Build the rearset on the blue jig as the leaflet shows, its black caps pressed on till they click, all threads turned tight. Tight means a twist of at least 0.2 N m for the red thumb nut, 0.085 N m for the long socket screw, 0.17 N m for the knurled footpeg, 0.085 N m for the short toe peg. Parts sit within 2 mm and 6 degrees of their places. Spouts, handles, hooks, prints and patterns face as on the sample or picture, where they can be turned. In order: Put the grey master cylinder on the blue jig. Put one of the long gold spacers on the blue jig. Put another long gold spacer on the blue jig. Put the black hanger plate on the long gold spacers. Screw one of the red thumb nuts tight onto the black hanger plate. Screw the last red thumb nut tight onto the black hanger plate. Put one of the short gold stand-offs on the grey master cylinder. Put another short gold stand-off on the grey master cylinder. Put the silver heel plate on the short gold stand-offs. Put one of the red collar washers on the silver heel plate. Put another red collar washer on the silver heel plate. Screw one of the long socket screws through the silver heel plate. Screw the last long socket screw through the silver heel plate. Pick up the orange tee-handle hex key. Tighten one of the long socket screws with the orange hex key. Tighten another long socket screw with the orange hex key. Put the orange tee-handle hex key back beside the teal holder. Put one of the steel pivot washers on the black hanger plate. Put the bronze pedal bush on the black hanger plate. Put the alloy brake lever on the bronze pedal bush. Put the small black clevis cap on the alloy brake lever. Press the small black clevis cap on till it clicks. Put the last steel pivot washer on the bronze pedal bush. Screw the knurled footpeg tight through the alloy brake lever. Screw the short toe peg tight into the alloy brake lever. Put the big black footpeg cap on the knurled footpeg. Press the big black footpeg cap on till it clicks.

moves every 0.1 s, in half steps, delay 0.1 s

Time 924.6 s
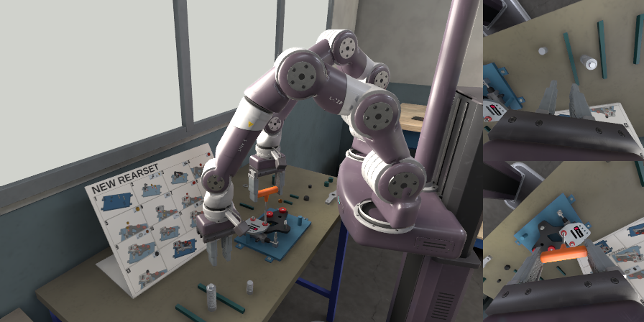C523 R519616455501600499412500452079e565511477 L485632405499600500412499453027e527519405

R509468541500494500500
R518478581500490500500
R523490607500486500500
R526498619503484501500
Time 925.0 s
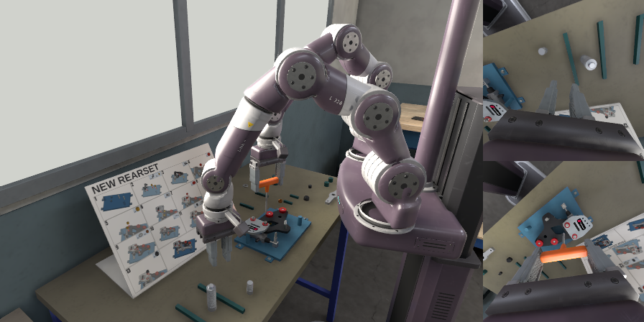C523 R521611464501600498414500449079e570507482 L485632405499600500412499453027e527519405

R526502620504484500500
R526504620504484499500
R526506620502484499500
R527506622503484501500
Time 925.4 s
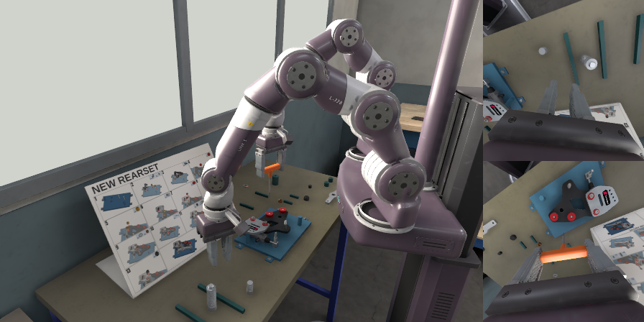C523 R525611489501600498421499439079e574504493 L485632405499600500412499453027e527519405

R530506624503484501500
R527504622504484499500
R526504620504482499500
R526506619502484499500
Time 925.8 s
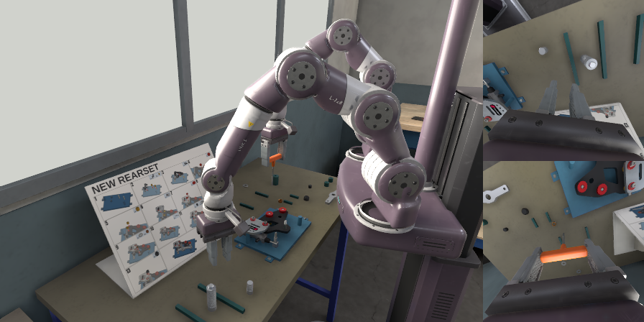C523 R530612515500600498429499430079e576504503 L485632406499600500412499453027e527519405

R526510619502484499500
R525512612504484499500
R522516597504488499500
R516520577502490499500
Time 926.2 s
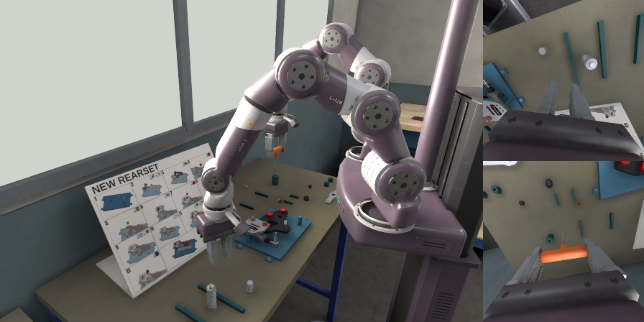C523 R535615540500600498438499422079e576507515 L485632406499600500412499453027e527519405

R513520551502492499500
R508516527
R504510509
hold
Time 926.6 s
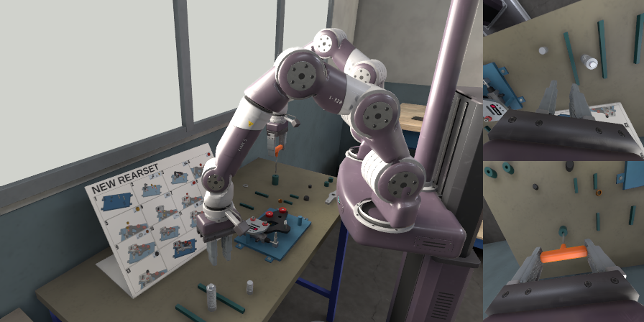C523 R538619552501600498442499418079e574510522 L485632406499600500412499453027e527519405

hold
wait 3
R501498497
hold
hold
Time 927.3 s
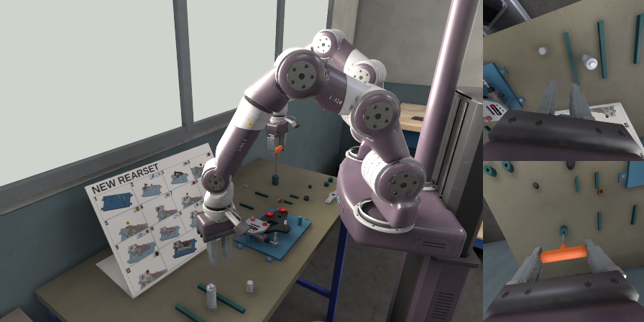C523 R538620552501600499442500418079e574511522 L485632406499600500412499453027e527519405

hold
R502504499
R502508499
R500510500
R502510499
